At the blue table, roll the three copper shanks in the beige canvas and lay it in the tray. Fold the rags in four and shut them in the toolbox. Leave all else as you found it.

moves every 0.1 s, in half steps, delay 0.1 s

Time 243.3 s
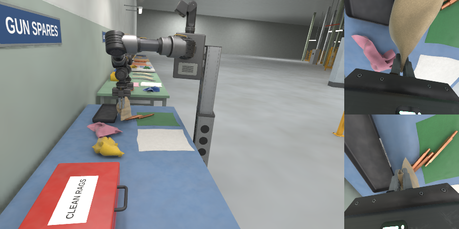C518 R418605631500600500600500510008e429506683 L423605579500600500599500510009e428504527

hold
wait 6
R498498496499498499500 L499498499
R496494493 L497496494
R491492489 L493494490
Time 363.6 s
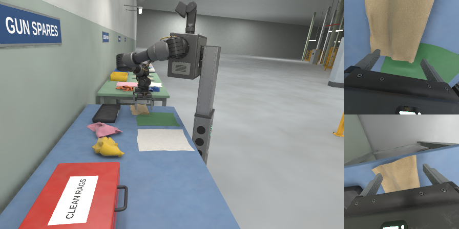C518 R438628704500600500598500519110e464523746 L450628654500600500598500520107e421535607

R503516500 L506516500
R503520500500500500493 L507520501500500500495
R501522501500500500500 L504522501
R503522500 L503522500
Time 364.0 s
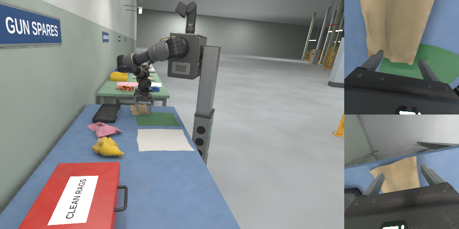C518 R438632704500600500598500519099e464525745 L451632654500600500598500520094e422538608

R503522500 L501520501
R500522500 L501520501
R500518500 L500516500
R500514500 L500512500
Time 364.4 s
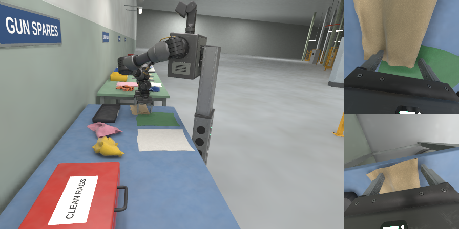C518 R438636704500600500598500519099e465528744 L451636654500600500598500520094e423540608

L499506499
hold
L501500499
hold
hold
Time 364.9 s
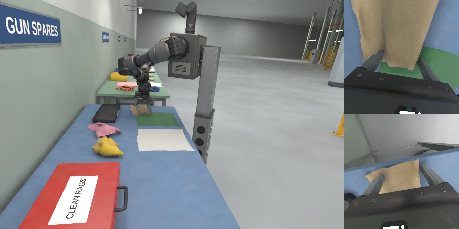C518 R438637704500600500598500519099e465529744 L451637654500600500598500520094e423541607

R500500500500500500491 L500500500500500500492
hold
hold
hold
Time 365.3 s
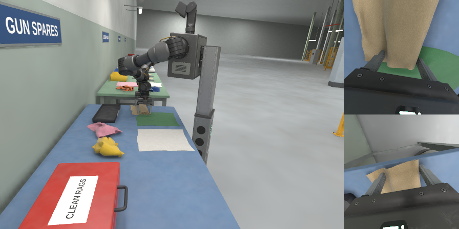C518 R438637704500600500598500519090e465529744 L451637654500600500598500520086e423541607

R501500499500500500490 L500500500500500500492
hold
hold
hold
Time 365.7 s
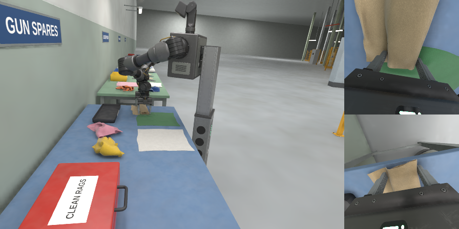C518 R438637704500600500598500519080e465529744 L451637654500600500598500520079e423541607

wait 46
R500498500500500500490 L500500500500500500490
R500498500500500500490
R500500500500500500490
hold
R500500500500500500503
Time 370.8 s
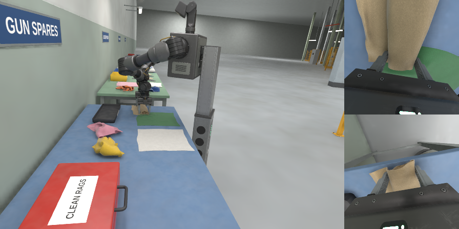C518 R438637704500600500598500519069e465529744 L451637654500600500598500520069e423541607

hold
R500500500500500500490 L501500499500500500490
R500500500500500500490 L501500499500500500490
L500500500500500500503
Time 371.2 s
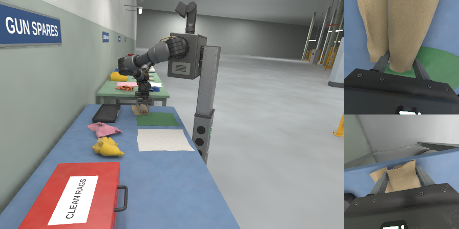C518 R438637704500600500598500519069e465529744 L451637654500600500598500520059e423541607

hold
hold
hold
R500500500500500500490 L500500500500500500490
R500500500500500500490 L500500500500500500490
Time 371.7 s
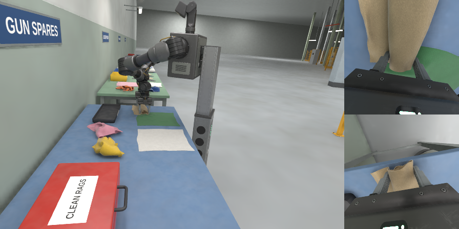C518 R438637704500600500598500519062e465529744 L451637654500600500598500520062e423541607

R500500500500500500490 L500500500500500500490
hold
R500500500500500500490 L501500499500500500490
R500500500500500500490 L501500499500500500490
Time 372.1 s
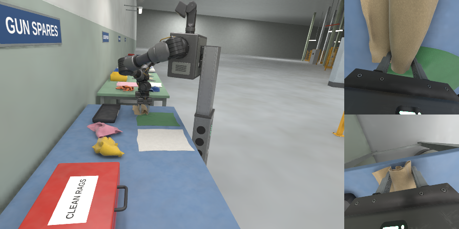C518 R438637704500600500598500519042e465529744 L451637654500600500598500520045e423541607

R500500500500500500503 L500500500500500500490
L500500500500500500504
hold
hold
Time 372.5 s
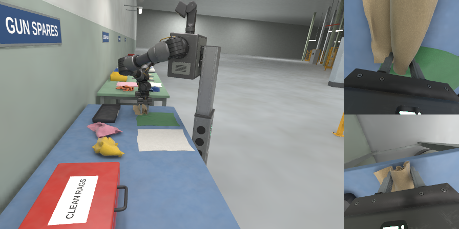C518 R438637704500600500598500519045e465529744 L451637654500600500598500520046e423541607

hold
L500500500500500500497
hold
hold
hold
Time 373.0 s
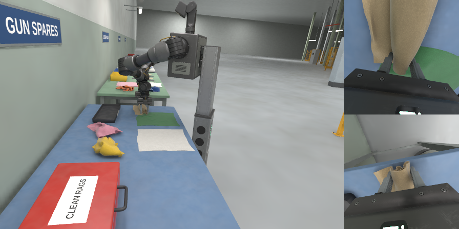C518 R438637704500600500598500519045e465529744 L451637654500600500598500520043e424541607

hold
R501500499500500500493 L500500500500500500496
R501500499500500500490 L500500500500500500490
hold
R500500500500500500490 L500500500500500500495
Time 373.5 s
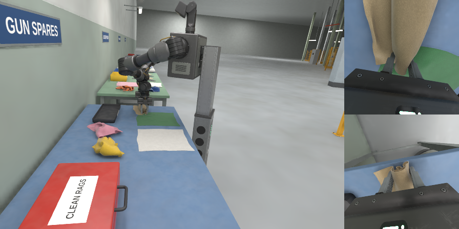C518 R438637704500600500598500519035e465529744 L451637654500600500598500520033e424541607

hold
R500500500500500500497 L500500500499500499493
hold
hold
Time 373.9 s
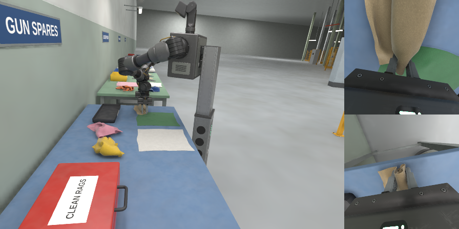C518 R438637704500600500598500520023e465529744 L451637654500600500598500520022e424541608

hold
R501500499500500500493 L500500500500502500495
hold
R500500500 L500500500500500500500
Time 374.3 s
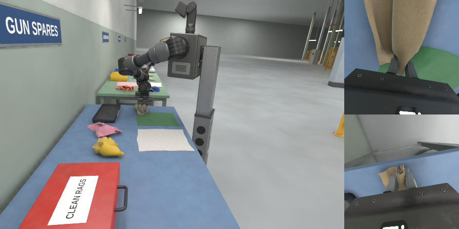C518 R438637704500600500598500520017e465529744 L451637654500600500598500519018e424541608

hold
R500500500500500500495 L500500500500500500494
hold
R500500500
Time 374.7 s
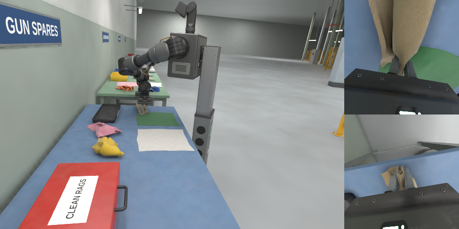C518 R438637704500600500598500520014e465529744 L451637655500600500598500519014e424541608

hold
R500500500501500499494 L501500499500500500494
L500500500
hold
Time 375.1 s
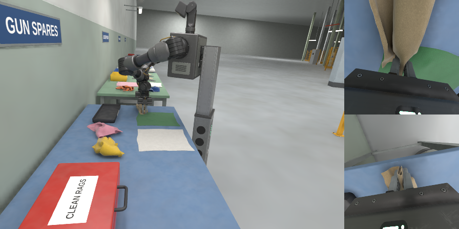C518 R438637704500600500598500520010e465529744 L451637655500600500598500519012e424541608

hold
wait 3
R500500500500500500495 L501500499500500500490
R500500500500500500495e496496496
R499500501500500500495e496496496
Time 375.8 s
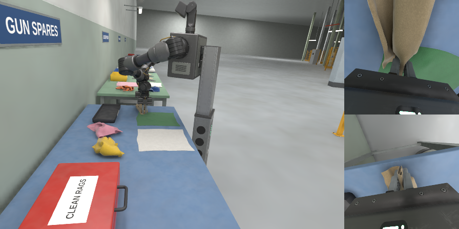C518 R438637703500600500598500520008e464529744 L451637655500600500598500519010e424541608

R500502503e499498499
hold
hold
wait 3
R500492503 L501492499
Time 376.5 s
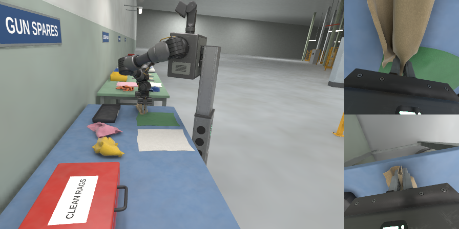C518 R438637703500600500598500520008e464528744 L451637655500600500598500519010e424541608

R501482501503502500500 L500482500
R500468500501502501500 L499470501
R498458496 L497460500499498501500e490468507
R493450493500500503500 L494452497e486450512
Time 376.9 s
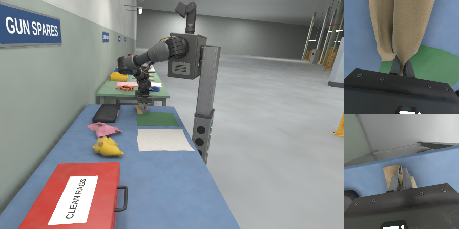C518 R438632703499600500598500519008e464525745 L451632655500600500598500519010e422538608

R490450490499500504500 L491452495499500504500e485440513
R487454490500502506500 L486454492499500504500e486448506
R484460488500502506500 L484458490499500504500e487460499
R480464483500500506500 L477464486500500506500e487454499
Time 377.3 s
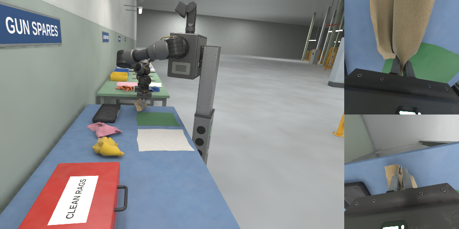C518 R435623701496600500598504519008e463520745 L448623654497600499598503520010e420528610

R475468479497500506500 L473468482499502507500e489448503
R473472477496502507500 L468472478499502507500e489452497
R471476478497502509500 L468476478499502507500
R473482479499502507500 L470482479499502507500
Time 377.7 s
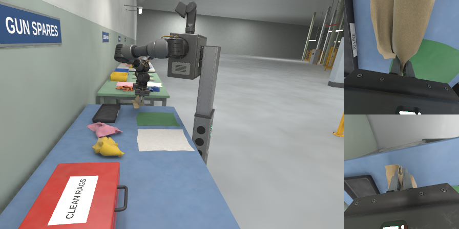C518 R431618698492600499598508518008e461517744 L443618650492600498598508518010e417519609

R480488483 L477488484
R488492489 L487492490
L496496496
hold
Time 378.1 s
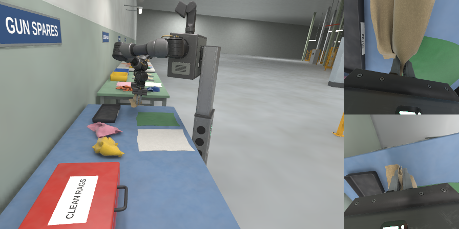C518 R428617695490600499598510517008e460516742 L439617648491600497598510518010e416518607

R503498500499500501500
L501498501501500501500
hold
hold
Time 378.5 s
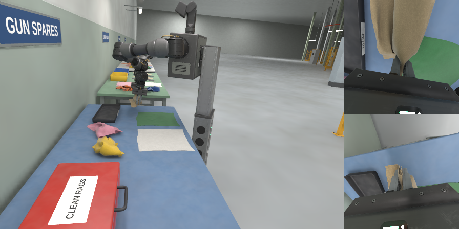C518 R428617696490599499598510518008e460516742 L439617648490599498598510518010e416518607

hold
R490498493499502501500 L489496492500500503500
R477498484499502504500 L476496482499502504500
R463498473499502507500 L460496473500502506500
R454498464499502507500 L450498466499502507500
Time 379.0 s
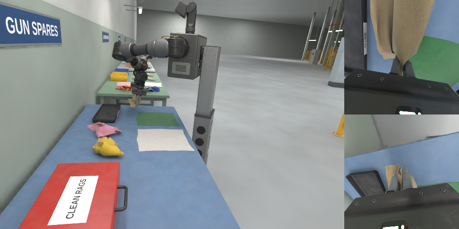C518 R425617694488599498598512517008e459517739 L436617646488599497598512517010e415517604

R450496460497504509500 L445496462500502508500
R450496460497504509500e478502457 L443496462499504510500
R451496461499502510500e481502459 L445496462500504508500
R451496461499502510500e481502457 L447496463499504510500
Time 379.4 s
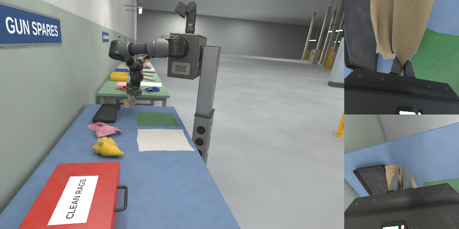C518 R414617686483598498597518515008e455517732 L424617638482598497597518515009e412515596

R450496460497502509500e484506459 L445496462500502508500
R450496460497504509500e485504461 L445496462499502510500
R452498460497504509500e485506458 L445498462499504510500
R454498461499504510500 L447498460499504510500
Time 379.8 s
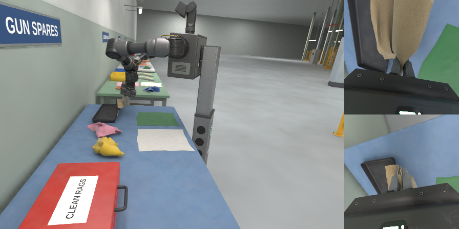C518 R405617679478598497597522513008e452519723 L415616631477597496596523513009e409513588

R454500459499504510500 L447500460500504508500
R454502459497504511500 L445502459502504510500e493494455
R455504457499504510500 L447504457502504510500e495494456
R455504460499504510500 L448504459499504510500e493494458
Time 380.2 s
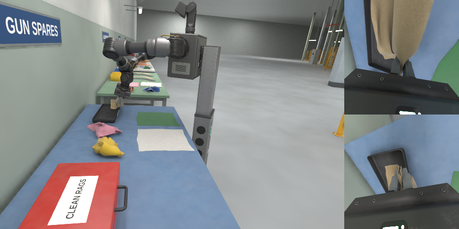C518 R395618671471596497595529510008e449521714 L403617622471596497595529510009e408512579

R455506460499504510500 L448506459499504510500
R455508463499504510500 L450508463499504510500e498514453
R454512464499504510500 L448512464500504508500e500524448
R451516467 L450516469502502507500
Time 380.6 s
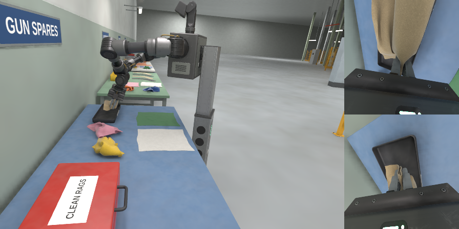C518 R386620663466594498594534507008e448525703 L392619615465594497593535507009e407515570

R453526469499502507500 L451526470500502506500
R457538473 L457538473
R471548484 L470548482500502503500
R483552492 L484550493e508546491
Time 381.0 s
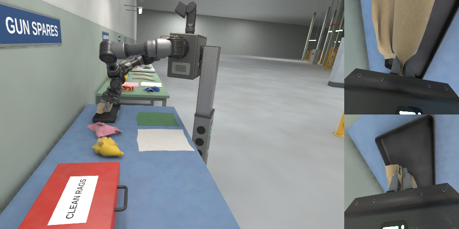C518 R378626658464593498593537506008e449533688 L384626610464593497593537506009e408520566

R494546497 L496544499e511552491
R499534499 L500532500e510542496
R500516500 L500516500e506522497
L501504501501500501500e501506501
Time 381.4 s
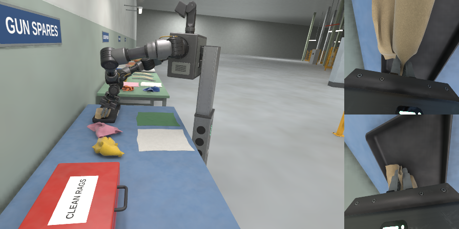C518 R376634658463593498593537506008e453540679 L383634609463593497593537506009e410528565

hold
hold
hold
R501502499500500500510 L501500501500500500510
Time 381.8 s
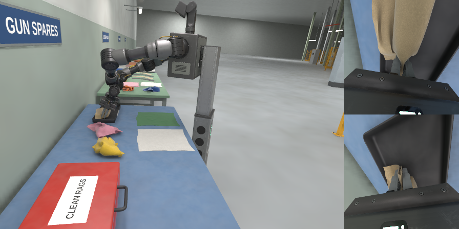C518 R376634658463593498593537506008e453540679 L383634609463593497593537506009e410528565

hold
R501500499499500501516 L501500501500500500516
L500498500
R501500501500500500500
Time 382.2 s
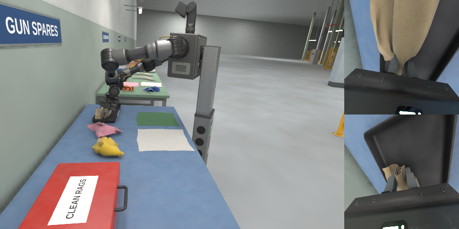C518 R376634658463593497593537506024e453540680 L383634609463593497593537507025e410528565

hold
R500498500500500500515 L501496499500500500515
R500492500 L501490499
R503490503500500500513 L503488500500500500512
